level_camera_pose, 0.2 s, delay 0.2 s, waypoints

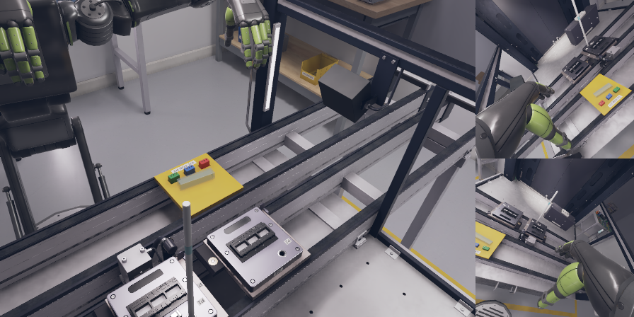R -345 329 616, -1 100 0, 46 0 -89, 96, tips 15 -12 123, 21 106 124, 4 106 125, -13 107 122, -28 104 102. L 26 383 810, -1 100 0, -46 0 89, 96, tips 15 12 123, 21 -106 124, 4 -106 125, -13 -107 122, -28 -104 102. Base. Camera 763, 4 66 75, 100 -6 0
R414582404499600500546500411096t500500500i500500500m500500500r500500500l500500500 L507596452499600500454500589096t500500500i500500500m500500500r500500500l500500500 B500500500

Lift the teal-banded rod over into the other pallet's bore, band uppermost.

R410582404500600500546500411096 L503594452500600500454500589096 B481472457
